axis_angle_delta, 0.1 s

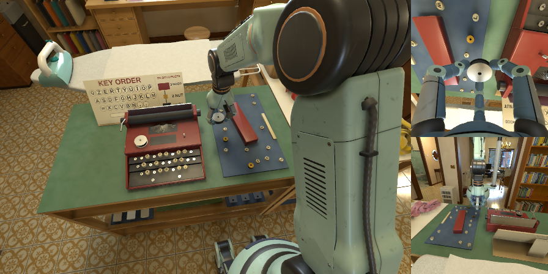R 501 85 954, 2 0 -100, 37 93 0, 43, tips 0 -29 147, 25 15 146, -27 15 147. Base. Head -8 56. Camera 43 200 1515, 55 -8 -83, -14 -99 0

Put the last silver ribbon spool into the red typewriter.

position: -2.4 4.5 0.0; rotation: 0.02 0.12 0.99 4.0; gripper: 2.8; thumb: 0.0 0.5 -0.2; index: -0.5 -0.4 -0.2; middle: 0.5 -0.3 -0.1
base: 0.0 0.0 0.0
head: 0.0 -0.1
